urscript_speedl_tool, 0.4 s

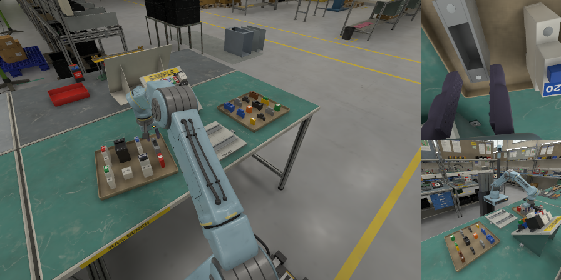R -268 586 683, 0 100 -1, -90 -1 -44, 31. Base. Camera 653, 0 66 75, 100 0 0

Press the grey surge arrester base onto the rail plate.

speedl(in_tool([0.003, -0.007, 0.046, 0.01, 0.00, 0.01]), a=5)
rq_move(147)
set_base([0.000, 0.000, 0.000])
